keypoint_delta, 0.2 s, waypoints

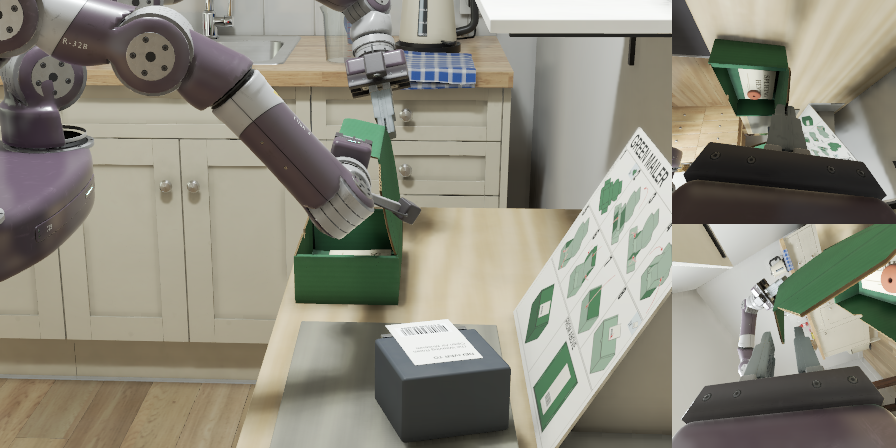R 14 367 1471, 6 0 100, -24 97 1, 30. L 78 387 1726, 13 81 -57, 98 -20 -6, 2. Base. Camera 1380, 0 30 95, 100 1 0

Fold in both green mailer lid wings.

R493489470529503500493523498 L500500499496501500505499500 B500500500
